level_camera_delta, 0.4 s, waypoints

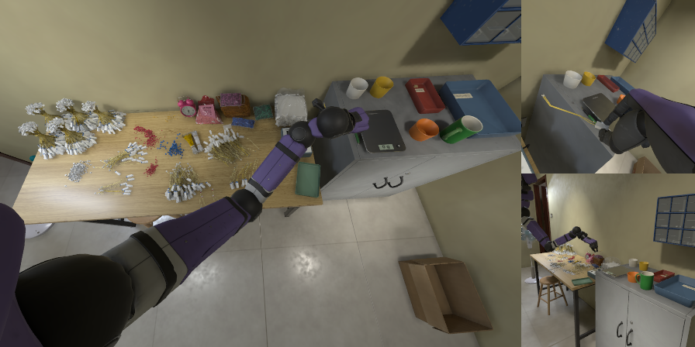R 302 518 384, 16 95 25, 88 -26 41, 0, tips 16 40 122, 16 61 122, 7 33 74, -8 29 67, -17 31 60. Base. Camera 813, 0 93 36, 100 0 0

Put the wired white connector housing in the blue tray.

R507489518501497497500t501508497i501491498m500499496r500500496l500500498
